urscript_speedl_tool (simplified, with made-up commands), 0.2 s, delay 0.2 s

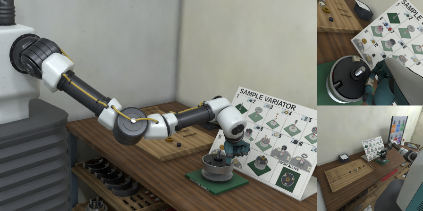R 276 684 1425, 1 100 2, 39 -3 92, 6, tips 18 32 106, 19 60 108, 7 45 63, -10 43 56, -22 42 51. Base. Camera 761, 1 32 95, 100 -4 0

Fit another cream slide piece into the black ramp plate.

speedl(in_tool([0.004, 0.027, 0.000, 0.00, 0.02, -0.74]), a=5)
rq_move(255)
set_thumb([0.000, 0.000, 0.000])
set_index([0.000, 0.000, 0.000])
set_middle([0.000, 0.000, 0.000])
set_ring([0.000, 0.000, 0.000])
set_little([0.000, 0.000, 0.000])
set_base([0.000, 0.000, 0.00])
